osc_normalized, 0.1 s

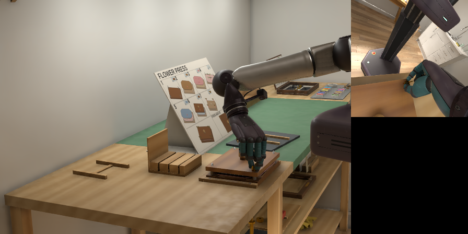R 404 17 56, 0 0 -100, -96 29 0, 3, tips 15 34 124, 16 60 125, 6 43 75, -10 40 66, -22 39 60. Base. Camera -477 1111 505, 72 -66 -22, -68 -73 -4

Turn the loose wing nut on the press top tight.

[-0.003, 0.003, -0.001, -0.011, -0.004, -0.271, 0.96, -0.006, -0.010, 0.001, 0.000, 0.016, 0.001, 0.000, 0.000, 0.000, 0.000, 0.000, 0.000, 0.000, 0.000, 0.000, 0.000, 0.000, 0.000]
